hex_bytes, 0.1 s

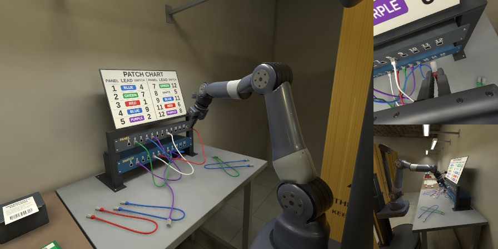R 13 231 980, -40 84 37, 70 1 72, 10. Base. Camera 1298, -1 22 97, 100 3 0

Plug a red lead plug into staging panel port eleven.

8297F587582E81D795FEF800800800
